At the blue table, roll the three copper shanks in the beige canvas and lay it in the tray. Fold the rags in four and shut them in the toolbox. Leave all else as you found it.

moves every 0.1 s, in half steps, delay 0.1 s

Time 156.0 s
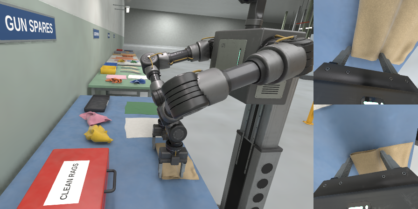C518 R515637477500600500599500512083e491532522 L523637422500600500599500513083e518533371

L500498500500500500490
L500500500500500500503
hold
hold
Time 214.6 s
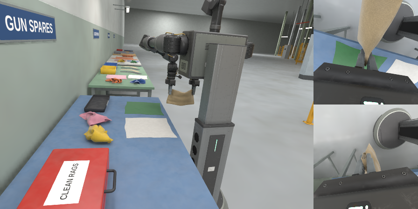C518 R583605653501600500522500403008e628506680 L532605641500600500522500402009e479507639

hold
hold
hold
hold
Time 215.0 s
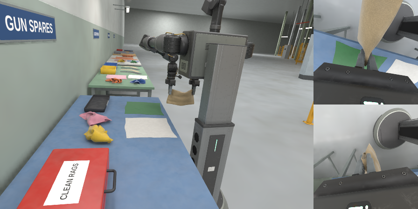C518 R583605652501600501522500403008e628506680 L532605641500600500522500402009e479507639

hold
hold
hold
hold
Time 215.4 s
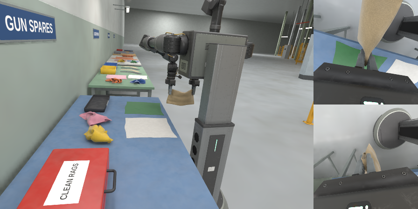C518 R583605652501600500522500403008e628506680 L532605641500600500522500402009e479507639

hold
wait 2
B502500500
B510500500
B525500500
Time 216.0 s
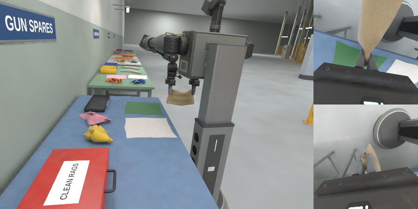C518 R583605653500600501522501403008e627506681 L532605641500600501522501402009e479507640

B540500500
B552500500
B557500500
B558500500
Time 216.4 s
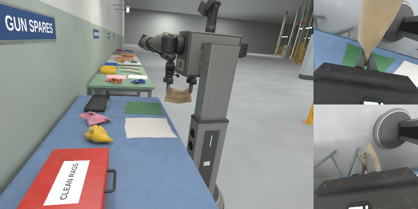C518 R577605676501600500522500403008e622506700 L526605664500600500522500402009e474507659

B553500500
B544500500
B530500500
B514500500
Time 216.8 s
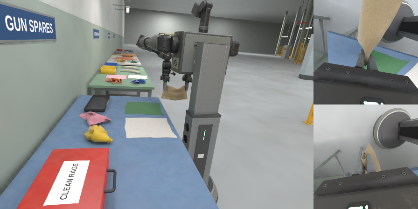C518 R573605691501600500522500403008e618506718 L522605679500600500522500402009e469507677

hold
hold
hold
hold
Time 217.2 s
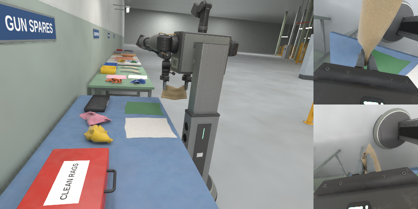C518 R573605690500600501522501403008e617506719 L522605679500600501522501402009e469507678

hold
hold
hold
hold
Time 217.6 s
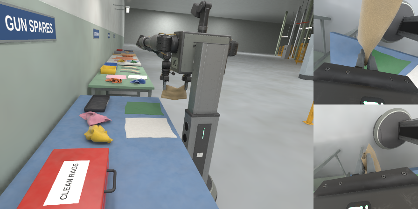C518 R573605691501600500522500403008e617506719 L522605679500600500522500402009e469507678

hold
hold
hold
hold
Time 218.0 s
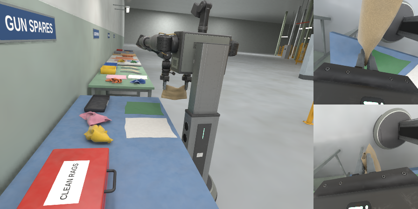C518 R573605691501600500522500403008e617506719 L522605680500600500522500402009e469507678

hold
hold
B501500502
B502500506
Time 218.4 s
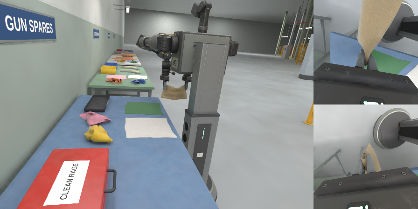C518 R573605691501600501523500403008e617506719 L522605679500600500522500402009e469507678

B503500511
B504500514
B505500515
B504500515
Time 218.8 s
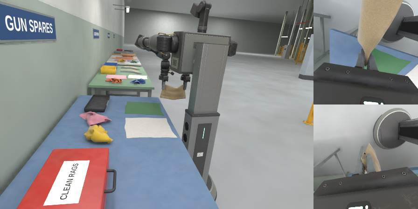C518 R569605693501600501526500403008e612506722 L518605679500600500525500403009e465507675

B503500512
B502500508
hold
hold
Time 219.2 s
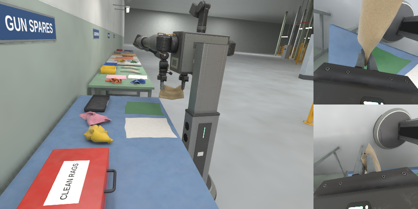C518 R566605693501600500528500404008e609506723 L516605678500600500528500404009e463507673

B500500500
B501500501
B501500502
B501500503
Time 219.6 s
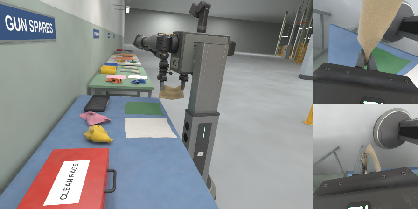C518 R566605694501600501529500404008e608506724 L515605678500600500528500404009e463507673

B501500504
B501500504
B501500505
B502500505
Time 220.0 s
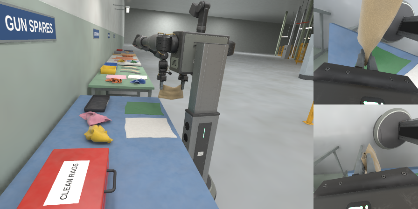C518 R565605694501600501530500404008e607506724 L514605678500600500529500404009e462507672

B502500506
B502500506
B502500507
B502500507
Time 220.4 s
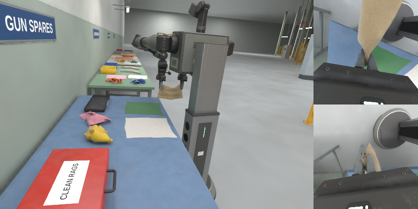C518 R562605694501600501531500405008e604506726 L513605678500600500531500405009e460507671

B502500508
B502500508
B503500508
B503500508
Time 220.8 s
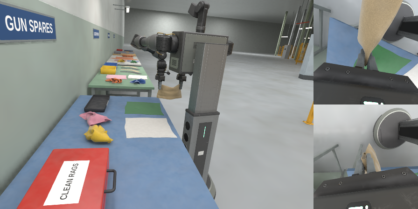C518 R560605695500600501534500406008e601506727 L510605677500600500533500406009e458507669

B503500509
B502500509
B503500509
B503500509
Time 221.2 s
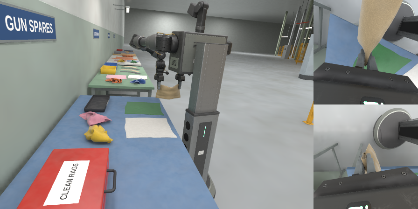C518 R557605696500600501536500407008e597506729 L508605676500600500536500407009e456507667

B503500510
B503500510
B503500510
B503500509
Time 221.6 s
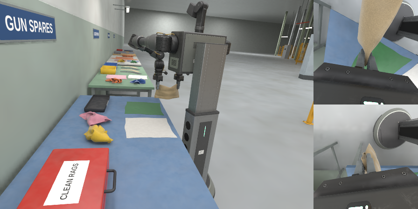C518 R553605696500600501539500408008e593506731 L505605676500600500538500408009e453507665

B502500509
B503500509
B503500509
B503500509
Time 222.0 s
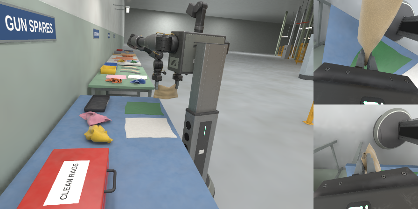C518 R550605697500600501541500409008e589506732 L503605675500600500540500409009e451507663

B502500509
B502500508
B502500508
B502500507
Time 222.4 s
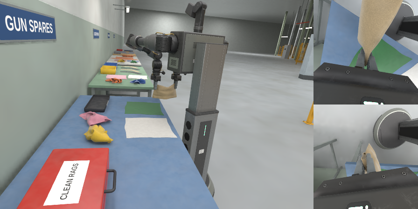C518 R548605697500600501543500410008e585506733 L501605674500600500542500409009e449507661

B502500507
B502500507
B502500507
B502500506
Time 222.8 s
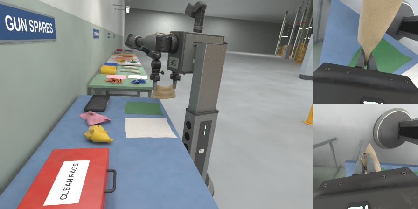C518 R545605697500600501545500411008e582506734 L499605673500600500544500410009e448507659

B502500505
B502500504
B501500504
B501500503
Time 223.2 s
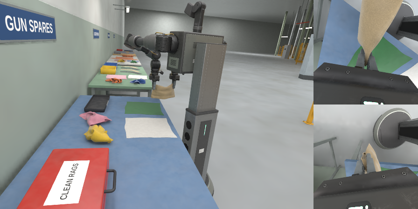C518 R544605697500600501546500411008e580506735 L497605673500600500545500411009e447507658

B501500503
hold
B500500502
hold
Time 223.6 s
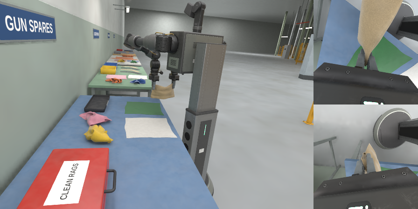C518 R543605697500600501547500412008e579506735 L497605673500600500546500411009e446507657

hold
B501500503
B503500508
B504500513
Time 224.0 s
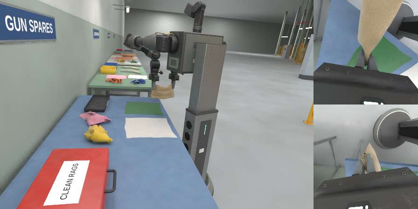C518 R542605697500600501548500412008e578506736 L496605672500600500547500412009e445507656

B504500514
B504500513
B503500509
hold
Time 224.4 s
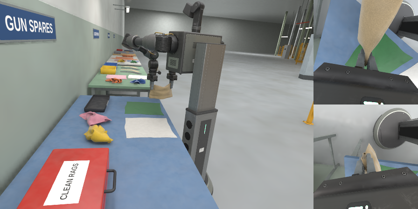C518 R538605697500600501551500414008e572506737 L492605671500600500550500413009e443507653

B500500501
hold
B501500501
B501500502
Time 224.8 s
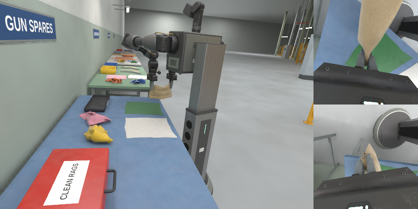C518 R538605697500600501551500414008e572506737 L492605671500600500550500414009e442507653

B501500503
B501500504
B501500504
B501500505
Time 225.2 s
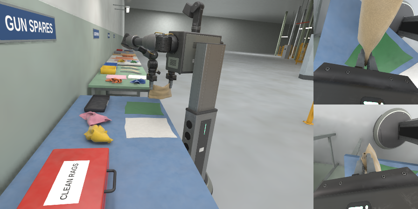C518 R536605698500600501552500414008e570506737 L492605670500600500551500414009e442507652

B502500505
B502500506
B502500506
B502500507
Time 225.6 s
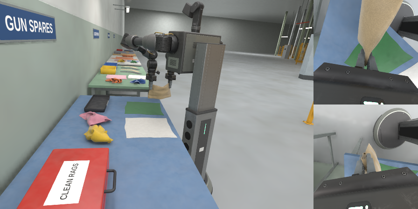C518 R534605698500600501553500415008e568506738 L490605669500600500553500415009e441507651

B502500507
B502500508
B502500508
B503500508
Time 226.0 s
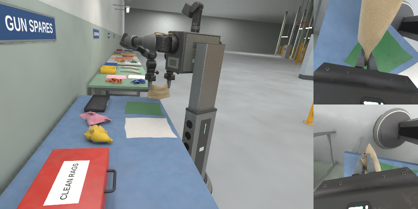C518 R532605697500600501555500416008e564506739 L488605668500600500554500416009e439507648

B503500508
B503500509
B502500509
B502500509
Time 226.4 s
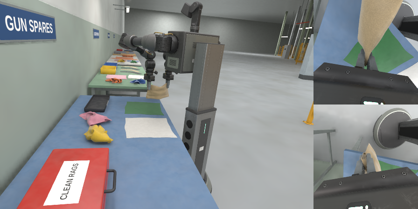C518 R529605697500600501557500418008e560506739 L486605667500600500557500418009e437507646

B503500509
B503500510
B503500510
B503500509
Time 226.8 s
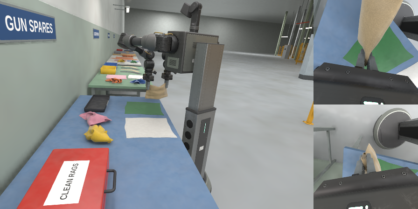C518 R526605697500600501559500419008e556506740 L484605666500600500559500419009e436507643

B503500509
B503500509
B503500509
B503500509
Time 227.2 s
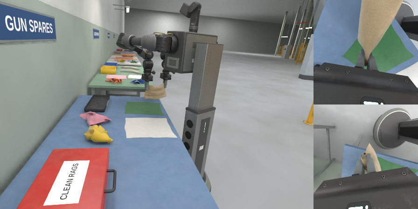C518 R523605697500600501561500421008e552506740 L481605665500600500561500421009e434507641

B502500509
B502500509
B502500508
B503500508
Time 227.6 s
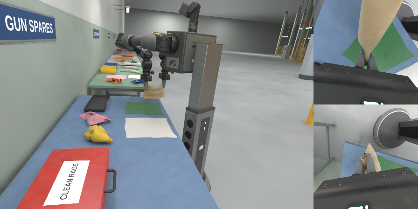C518 R520605696500600501564500423008e548506741 L479605663500600500563500422009e433507638

B503500507
B502500507
B502500507
B502500507
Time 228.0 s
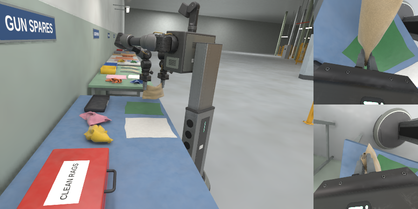C518 R518605696500600501565500424008e544506741 L478605662500600500564500423009e432507636

B502500506
B501500505
B501500504
B501500504
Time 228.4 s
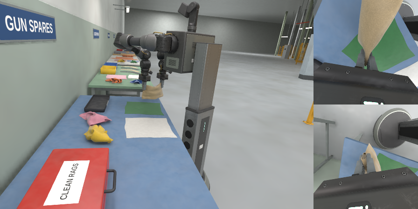C518 R516605696500600501566500425008e542506741 L476605661500600500566500425009e431507634

B501500504
hold
B501500502
hold
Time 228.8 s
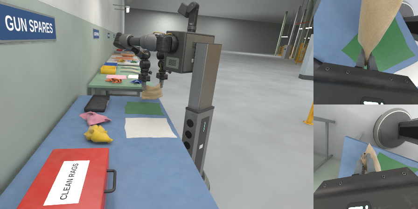C518 R515605696500600501567500425008e541506741 L476605660500600500566500425009e430507633

hold
B500500501
B501500503
B502500507
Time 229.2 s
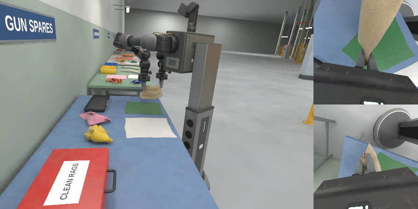C518 R514605696500600501567500426008e540506741 L476605660500600500566500425009e430507633

B504500512
B504500515
B505500515
B504500513
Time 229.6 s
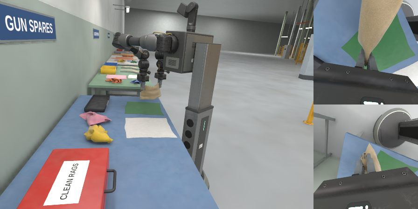C518 R509605695500600501570500429008e534506741 L472605658500600500570500428009e428507629

B503500509
B501500505
hold
hold
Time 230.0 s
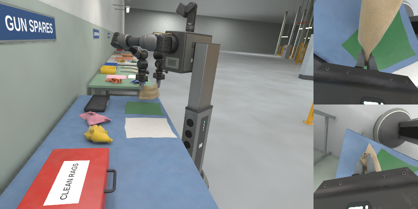C518 R508605694500600501571500430008e531506741 L471605657500600500571500429009e427507627

B500500501
B501500502
B501500503
B501500503
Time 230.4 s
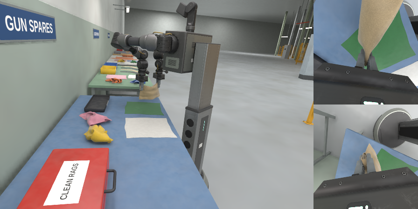C518 R507605694500600501571500430008e530506741 L471605656500600500571500429009e427507627

B501500504
B502500505
B502500505
B502500505
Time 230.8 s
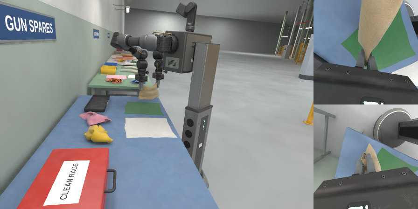C518 R506605694500600501572500431008e528506741 L470605656500600500572500430009e426507625

B501500506
B502500507
B502500507
B502500507
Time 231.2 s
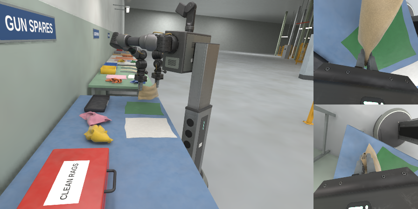C518 R504605693500600501574500432008e525506741 L468605654500600500573500432009e426507623

B502500508
B503500508
B503500509
B503500509
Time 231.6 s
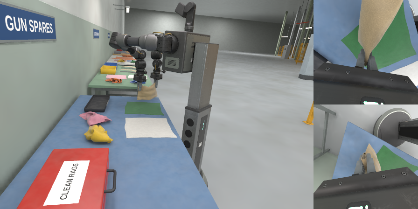C518 R501605692500600501575500434008e521506741 L466605653500600500575500434009e425507621

B502500509
B503500509
B503500509
B503500509
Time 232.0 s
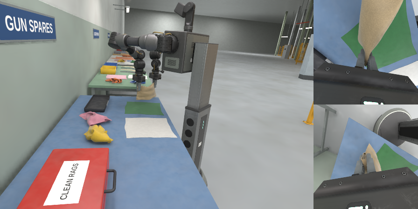C518 R498605691500600501577500436008e517506740 L465605651500600500577500436009e424507618

B502500509
B503500510
B503500510
B503500509
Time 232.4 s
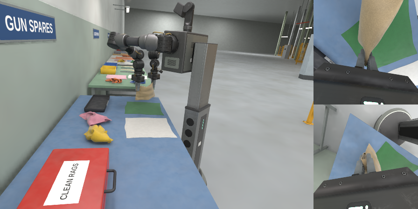C518 R495605690500600501579500438008e513506740 L463605649500600500578500438009e423507615

B503500509
B503500509
B503500509
B502500509
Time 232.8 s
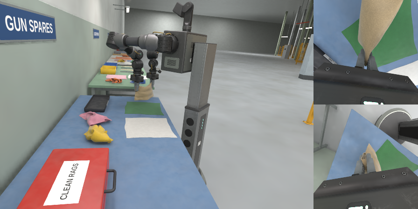C518 R493605690500600501580500440008e509506739 L461605647500600500580500440009e422507612

B502500508
B502500508
B503500508
B502500507
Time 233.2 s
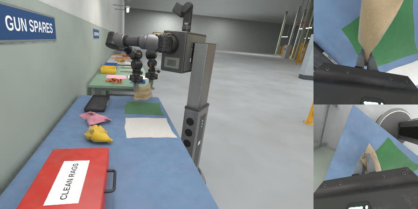C518 R490605688500600501582500442008e505506738 L460605645500600500581500442009e421507609

B502500507
B502500506
B502500506
B502500505
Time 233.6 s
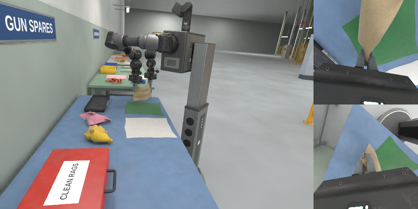C518 R488605688500600501583500444008e502506738 L459605644500600500582500443009e421507607

B501500505
B501500504
B501500504
B501500503
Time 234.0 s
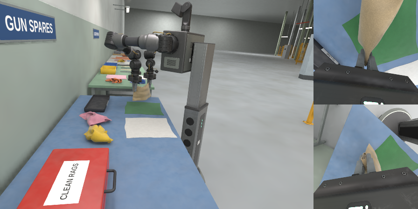C518 R487605687500600501583500445008e500506737 L458605643500600500583500444009e420507605

B501500503
hold
hold
B500500500
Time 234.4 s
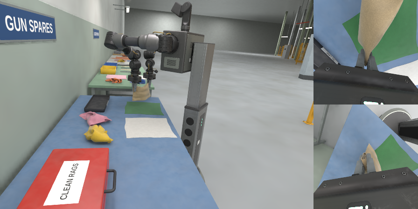C518 R486605687500600501584500445008e499506737 L457605643500600500583500444009e420507605

B502500506
B506500518
B510500535
B515501550
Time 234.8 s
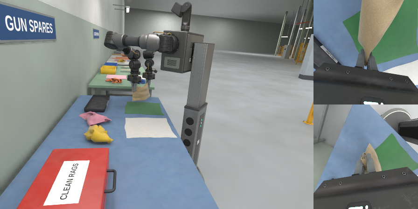C518 R482605685500600501586501449008e492506735 L455605639499600500586500448009e419507600

R496498496 L496500496 B519501562
B521501569
R498498496 L498498496 B522502574
L503496497500498500500 B523502576
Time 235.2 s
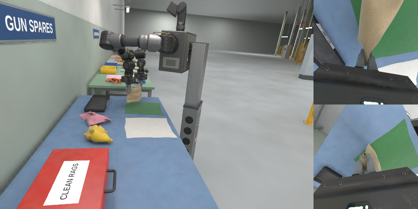C518 R460605669500600501595500469008e463506724 L444605619500600500595500469009e418507577

B523502573
B520501565
B517501557
B514501545
